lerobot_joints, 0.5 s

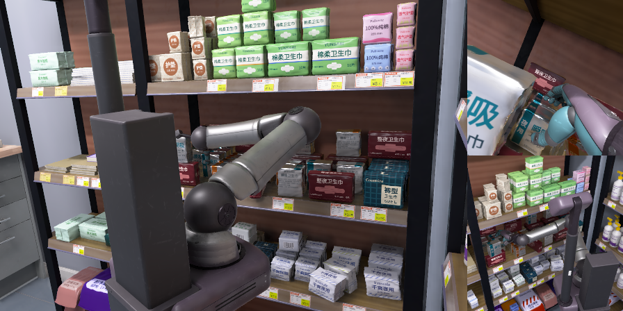R joints -1 69 85 104 -144 61 104, 462 498 990, 35 48 -81, 75 38 54, 73, tips 15 3 124, 21 91 125, 4 91 125, -12 92 122, -28 93 108. Torso joints 607. Base. Camera -391 -607 1330, 64 73 -25, 74 -67 -7
{"j1.pos": -1.1, "j2.pos": 68.7, "j3.pos": 85.4, "j4.pos": 103.9, "j5.pos": -144.2, "j6.pos": 61.5, "j7.pos": 104.4, "grip.pos": 76, "thumb_x.pos": 14.9, "thumb_y.pos": 2.9, "thumb_z.pos": 124.4, "index_x.pos": 20.7, "index_y.pos": 90.5, "index_z.pos": 125.3, "middle_x.pos": 3.7, "middle_y.pos": 91.4, "middle_z.pos": 124.9, "ring_x.pos": -12.3, "ring_y.pos": 91.7, "ring_z.pos": 121.7, "little_x.pos": -27.6, "little_y.pos": 93.3, "little_z.pos": 107.7, "t1.pos": 607.2, "forward.pos": 0.0, "left.pos": 0.0, "turn_left.pos": 0.0}

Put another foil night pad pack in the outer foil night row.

{"j1.pos": 3.6, "j2.pos": 59.2, "j3.pos": 98.2, "j4.pos": 108.4, "j5.pos": -122.3, "j6.pos": 64.3, "j7.pos": 96.4, "grip.pos": 77, "thumb_x.pos": 15.0, "thumb_y.pos": 2.6, "thumb_z.pos": 124.4, "index_x.pos": 20.7, "index_y.pos": 90.8, "index_z.pos": 125.3, "middle_x.pos": 3.8, "middle_y.pos": 91.7, "middle_z.pos": 124.9, "ring_x.pos": -12.2, "ring_y.pos": 92.0, "ring_z.pos": 121.7, "little_x.pos": -27.6, "little_y.pos": 93.5, "little_z.pos": 107.8, "t1.pos": 607.2, "forward.pos": 0.0, "left.pos": -0.1, "turn_left.pos": 0.0}
